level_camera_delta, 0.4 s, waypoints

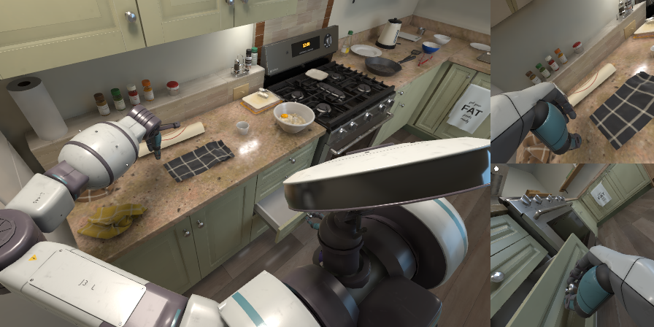R 449 1296 866, -61 25 75, 77 0 63, 22, tips 22 36 152, 31 77 154, 6 79 154. L -322 697 754, -1 100 1, 44 1 -90, 34, tips 21 -31 154, 30 -85 154, 6 -85 154. Base. Camera 1796, 3 71 71, 100 -4 0

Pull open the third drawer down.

R508500490500499500485t503531488i499480493m501490496 L500500500500500500501t500500500i500500500m500500500 B500500500
